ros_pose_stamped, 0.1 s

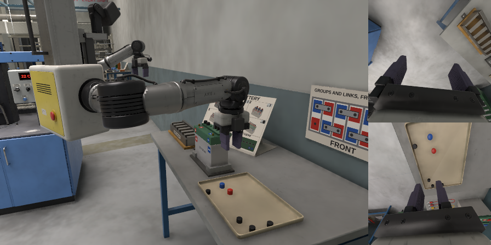R 208 -649 209, 0 0 -100, 88 -48 0, 29. L 548 232 368, 0 0 -100, 0 -100 0, 94. Base. Camera -394 -1016 477, 70 66 -27, 68 -74 -3
right_pose: {position: {x: 0.2080, y: -0.6488, z: 0.2087}, orientation: {x: 0.861, y: 0.509, z: 0.001, w: 0.001}}
right_gripper: {position: 0.0289}
left_pose: {position: {x: 0.5481, y: 0.2321, z: 0.3675}, orientation: {x: 1.000, y: 0.000, z: 0.000, w: 0.000}}
left_gripper: {position: 0.0940}
base: {forward: 0.0000, left: 0.0000, turn_left: 0.000}

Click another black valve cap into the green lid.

right_pose: {position: {x: 0.1728, y: -0.6890, z: 0.1887}, orientation: {x: 0.861, y: 0.509, z: 0.000, w: 0.003}}
left_pose: {position: {x: 0.5483, y: 0.2323, z: 0.3676}, orientation: {x: 1.000, y: 0.000, z: 0.000, w: 0.000}}
base: {forward: 0.0001, left: 0.0001, turn_left: 0.000}
